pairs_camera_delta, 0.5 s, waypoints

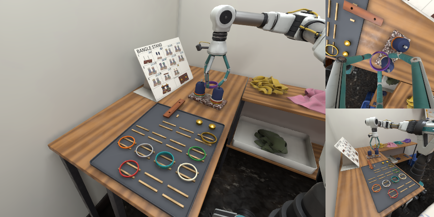R 241 -123 804, 0 84 55, 65 -42 64, 60, tips 0 -36 199, 32 18 199, -32 18 199. Camera 485, 1 -83 -56

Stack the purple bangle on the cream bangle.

position x=+54 y=-15 z=+18 rotation rx=+1.0 ry=-0.6 rz=+0.9 grip=-15 thumb thumb_x=+0 thumb_y=+9 thumb_z=-2 index index_x=-13 index_y=-7 index_z=-3 middle middle_x=+13 middle_y=-7 middle_z=-3
